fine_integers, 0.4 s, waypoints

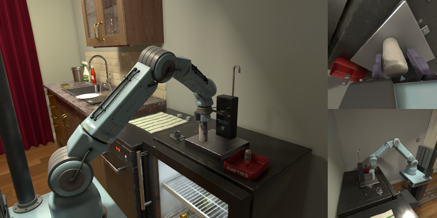R 644 32 86, 0 -1 -100, 53 85 -1, 51. Base. Camera -49 -628 474, 56 78 -28, 80 -59 -4
64402,3161,8572,8574,30174,-127,5066,0,0,0

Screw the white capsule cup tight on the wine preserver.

64487,3210,8574,8345,30233,-127,0,9,1,-1
